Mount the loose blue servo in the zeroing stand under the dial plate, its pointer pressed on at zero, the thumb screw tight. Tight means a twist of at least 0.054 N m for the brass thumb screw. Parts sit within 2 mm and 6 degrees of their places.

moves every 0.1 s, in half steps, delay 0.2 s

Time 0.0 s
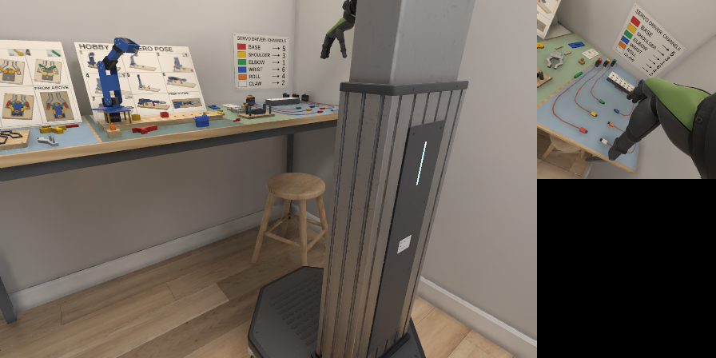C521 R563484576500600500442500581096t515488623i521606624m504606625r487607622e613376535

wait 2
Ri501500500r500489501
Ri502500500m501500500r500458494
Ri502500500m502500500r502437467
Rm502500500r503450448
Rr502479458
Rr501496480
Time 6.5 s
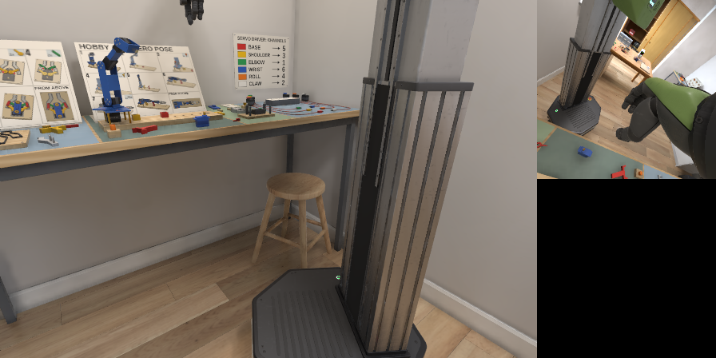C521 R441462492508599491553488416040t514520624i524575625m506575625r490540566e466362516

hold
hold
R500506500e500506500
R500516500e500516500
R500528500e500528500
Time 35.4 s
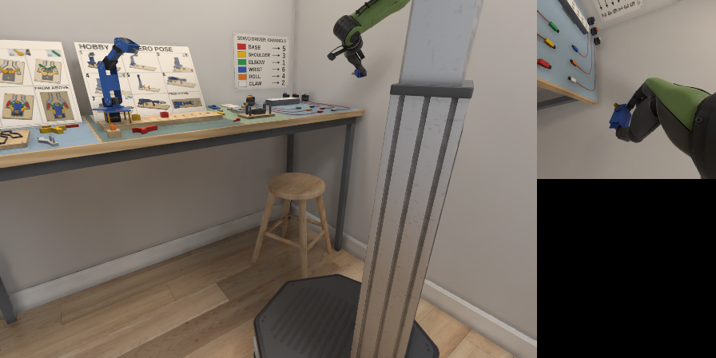C521 R585498547563573527493471595022t515520624i516569625m506545562r489543556e615426520

R472534523496494522500
R455550537492490536500
R440558543491488545500
R432558546488488550500
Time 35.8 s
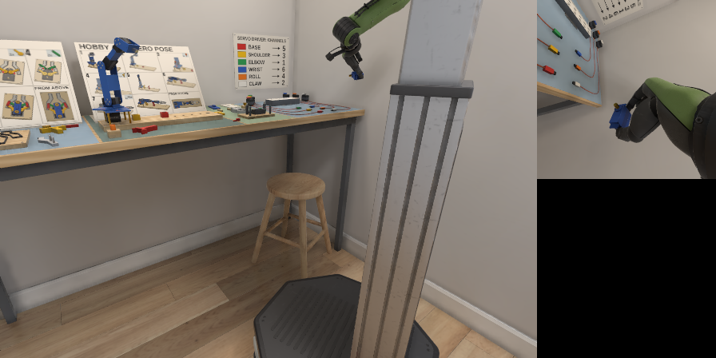C521 R582502549558577527494472596022t515520624i516569625m506545562r489543556e615427519

R431552542489488552500
R432544538487488552500
R433536535484488551500
R433528533484488549500
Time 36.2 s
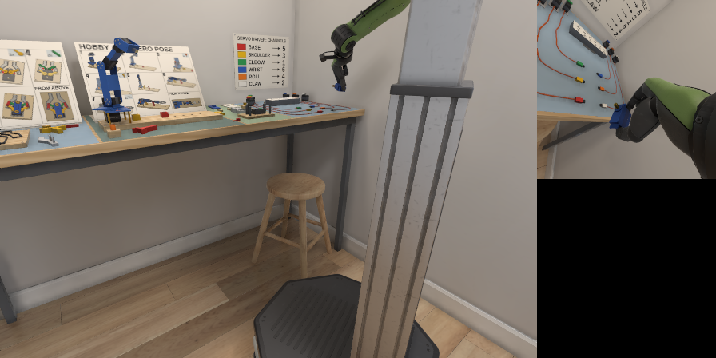C521 R568514558528593524494477597022t515520624i515569625m506545562r489543556e615428519

R434518531482488550500
R435512526480490550500
R437506521479490548500
R443498518479488546500
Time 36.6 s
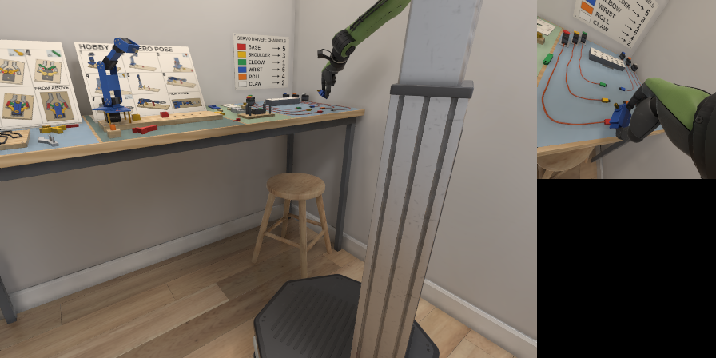C521 R554521564492599513493486599022t515520624i515569625m506545562r489543556e613427521

R448492514477488547500
R453486510476488545500
R458480507476488545500
R463474503474488546500
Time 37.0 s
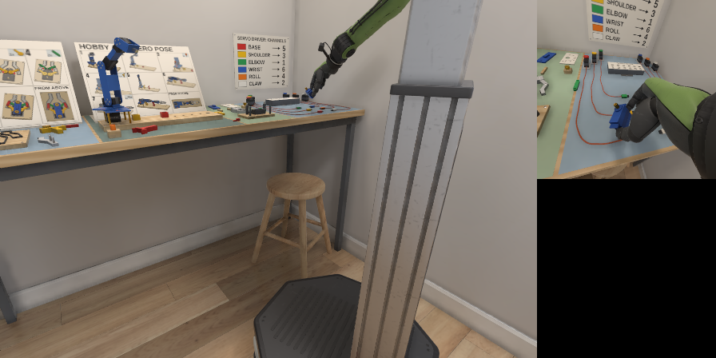C521 R541520567460592496487499599022t515520624i515569625m506545562r489543556e612428521

R471472501476490545500
R480488496486498542500
R485512492494506535500
R486538490505514522500
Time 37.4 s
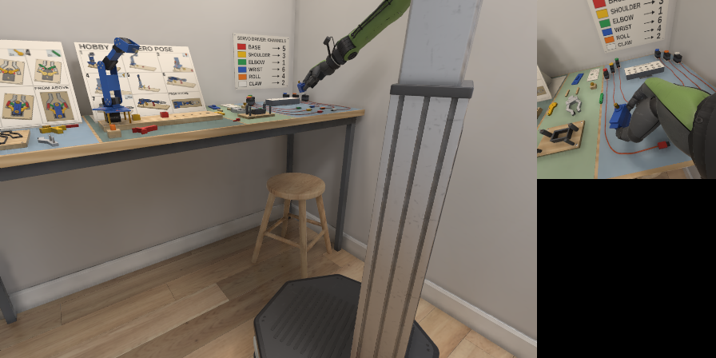C521 R532515567435572477478511597022t515520624i515569625m506545562r489543556e613432520

R486548490510518505500
R489534491508514498500
R494514495
hold
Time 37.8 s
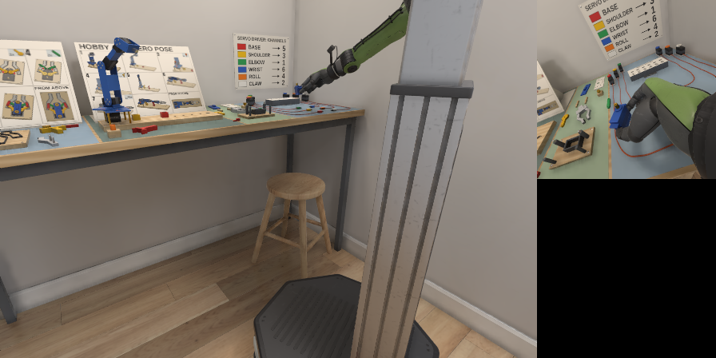C521 R529520566423561483484507598022t515520624i515569625m506545562r489543556e614449509

hold
hold
hold
R498514501504502501500t503523495i503476492
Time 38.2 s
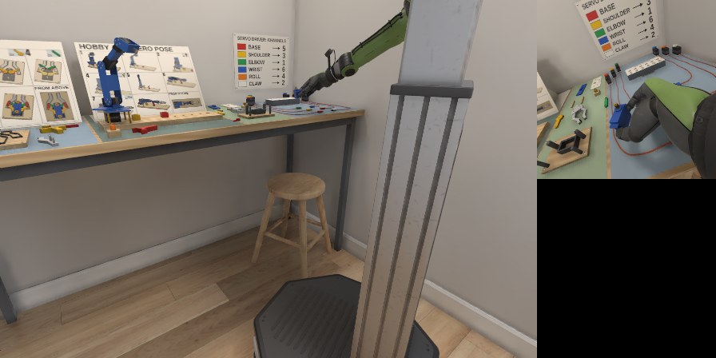C521 R528522565423562486486506599022t515520624i515569625m506545562r489543556e614452507

R500532500507506502500
R500550500509508503500
R499558498511506501500
R499554498509506501500
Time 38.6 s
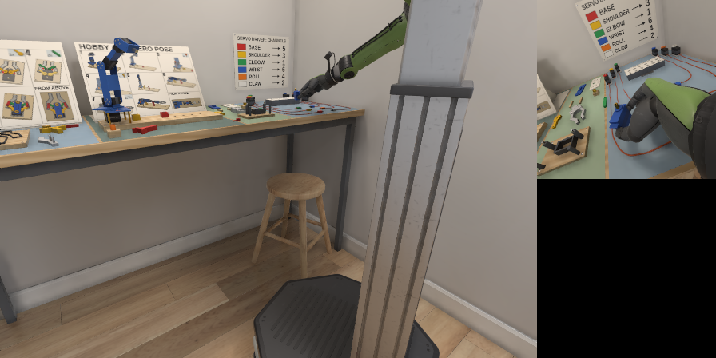C521 R528525566422562488488504599022t515520624i515569625m506545562r489543556e613456505

R499542498
R499530498502504501500
R499520498502502499500
R500510500
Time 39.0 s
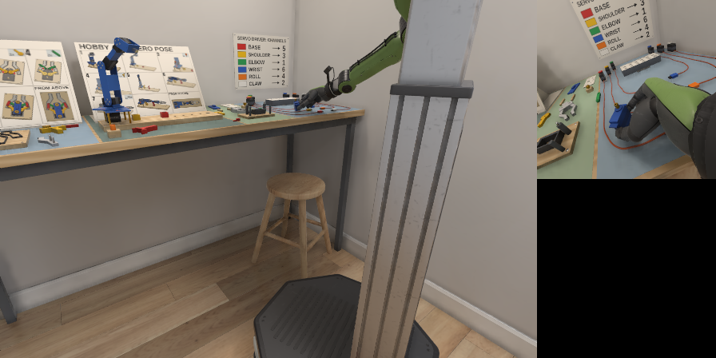C521 R528536565421561495492498600022t516520624i514569625m506545562r489543556e608467498

hold
R500502500
hold
Rt500518496i503483495
